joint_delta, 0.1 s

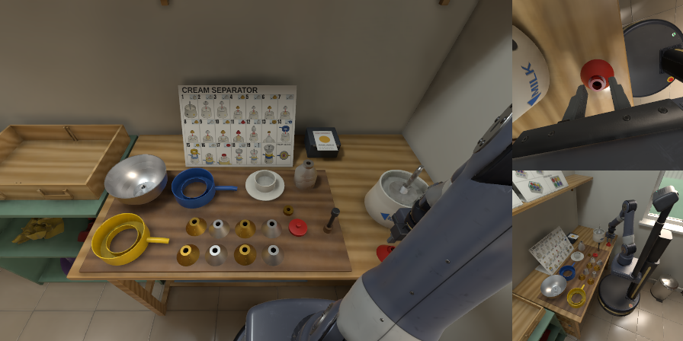R joints 45 27 113 1 41 -136, 297 -233 52, 0 1 -100, -100 -2 0, 37. Torso joints 436. Base. Head 0 48. Camera 19 153 680, 67 0 -74, 0 -100 0

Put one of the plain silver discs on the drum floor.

R473468522489503536500 E500500
